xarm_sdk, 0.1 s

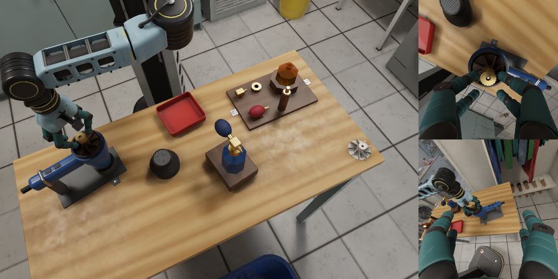R 415 -281 411, 58 56 -60, 44 -83 -34, 112, tips 19 -66 131, 19 66 131, -19 66 131, -19 -66 131. L 507 -31 192, 0 0 -100, 87 -50 0, 30, tips 18 23 131, 19 -23 131, -19 -24 131, -19 23 131. Base. Camera 833 353 824, -46 -6 -89, -7 100 -4
right.set_servo_cartesian([414.7, -281.0, 411.2, -150.2, -46.7, 5.6])
right.set_gripper_position(850)
right.move_thumb(18.6, -65.8, 131.2)
right.move_index(18.6, 65.7, 131.2)
right.move_middle(-18.6, 65.7, 131.2)
right.move_ring(-18.6, -65.7, 131.2)
left.set_servo_cartesian([506.6, -30.7, 192.1, -180.0, -0.2, 60.0])
left.set_gripper_position(229)
left.move_thumb(18.2, 22.9, 130.8)
left.move_index(18.6, -23.4, 131.2)
left.move_middle(-18.6, -23.6, 130.9)
left.move_ring(-18.6, 23.2, 130.8)
base.move(0.0, 0.0, 0.0)

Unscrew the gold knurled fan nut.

right.set_servo_cartesian([414.7, -281.0, 411.2, -150.2, -46.6, 5.6])
left.set_servo_cartesian([499.3, -22.6, 192.4, -179.9, 0.0, 23.7])
left.set_gripper_position(228)
left.move_thumb(18.2, 23.1, 130.9)
left.move_index(18.6, -22.7, 131.1)
left.move_middle(-18.6, -23.4, 130.9)
left.move_ring(-18.6, 23.3, 130.7)
base.move(0.0, 0.1, 0.0)
